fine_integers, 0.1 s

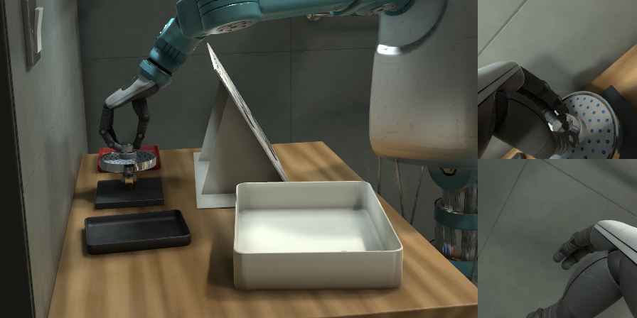R 401 -229 50, 54 1 -84, 78 -38 50, 70, tips 15 4 125, 21 89 125, 4 90 125. L 413 541 110, -1 0 -100, -52 -86 0, 21, tips 16 -29 124, 21 -65 126, 4 -64 125. Base. Camera -837 1308 465, 74 -62 -26, -65 -76 -2
40139,-22936,4960,22827,15367,6879,6985,1525,438,12464,2114,8894,12503,412,8953,12526,41333,54105,10986,-30251,8425,112,2074,1596,-2852,12445,2131,-6485,12561,444,-6366,12504,0,0,0

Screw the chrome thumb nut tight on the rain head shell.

40142,-22932,4964,22828,15361,6870,6975,1525,426,12385,2109,8901,12500,413,8975,12532,41245,54113,10990,-27659,14899,30,600,1656,-4597,11877,2039,-5137,12151,479,-5955,12368,-1,-2,-1
